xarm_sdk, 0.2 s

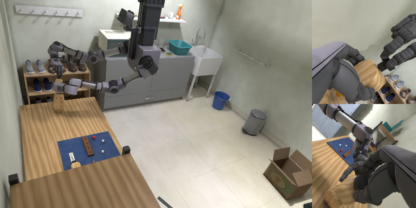R 667 -148 296, 11 37 -92, -16 92 35, 42, tips 15 18 125, 23 75 126, 5 75 125, -11 40 66, -27 38 60. L 676 -120 236, -18 -93 -33, -98 20 -4, 50, tips 15 -15 124, 24 -81 125, 5 -80 126, -12 -43 56, -28 -40 51. Base. Camera 877 1581 1200, -49 -69 -54, -86 47 18
right.set_servo_cartesian([667.4, -148.4, 296.4, 159.0, 9.0, -173.8])
right.set_gripper_position(375)
right.move_thumb(15.1, 18.0, 124.5)
right.move_index(23.0, 75.4, 125.6)
right.move_middle(5.0, 75.2, 125.5)
right.move_ring(-11.3, 40.3, 66.1)
right.move_little(-27.1, 37.8, 59.6)
left.set_servo_cartesian([675.6, -120.4, 236.1, -173.0, -70.7, -108.3])
left.set_gripper_position(443)
left.move_thumb(14.9, -15.4, 124.2)
left.move_index(23.6, -81.1, 125.5)
left.move_middle(5.0, -79.8, 125.7)
left.move_ring(-11.8, -43.2, 56.0)
left.move_little(-27.8, -40.4, 51.0)
base.move(0.0, 0.0, 0.0)

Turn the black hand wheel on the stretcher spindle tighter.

right.set_servo_cartesian([668.5, -147.4, 293.4, 159.0, 9.2, -173.9])
right.set_gripper_position(328)
right.move_thumb(15.1, 19.0, 124.5)
right.move_index(23.0, 74.3, 125.6)
right.move_middle(5.0, 74.2, 125.5)
right.move_ring(-11.3, 39.3, 66.1)
right.move_little(-27.1, 36.8, 59.6)
left.set_servo_cartesian([675.8, -120.1, 236.6, -172.9, -70.7, -108.4])
left.set_gripper_position(311)
left.move_thumb(18.3, -50.4, 114.2)
left.move_index(23.6, -64.2, 122.8)
left.move_middle(4.0, -61.6, 120.4)
left.move_ring(-11.7, -43.3, 56.0)
left.move_little(-27.6, -40.5, 51.0)
